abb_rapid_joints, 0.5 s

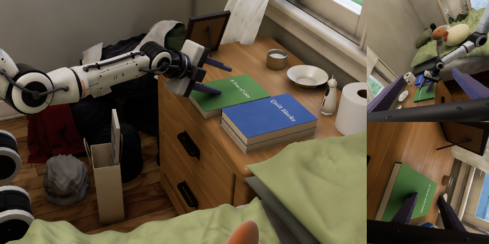R joints 34 0 -19 56 14 -30 86, 733 -90 63, 80 26 -53, 51 17 84, 55. L joints 23 38 6 111 -77 81 -63, 469 168 384, 30 -91 -28, -91 -19 -37, 128. Torso joints 202. Camera 198 -1081 717, 32 75 -58, 92 -39 1
T_ROB_R: MoveAbsJ [33.6,0.2,-19.4,55.8,14.1,-30.4,85.9], vmax, fine, tool0;
T_ROB_R: g_MoveTo 55.1;
T_ROB_L: MoveAbsJ [23.1,37.7,6.2,110.8,-76.9,81.3,-63.0], vmax, fine, tool0;
T_ROB_L: g_MoveTo 128.0;
Set_torso [201.9];

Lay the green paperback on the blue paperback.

T_ROB_R: MoveAbsJ [24.1,1.2,-18.3,70.0,10.3,-35.9,87.9], vmax, fine, tool0;
T_ROB_R: g_MoveTo 55.7;
T_ROB_L: MoveAbsJ [23.2,37.7,6.1,110.8,-77.0,81.2,-62.9], vmax, fine, tool0;
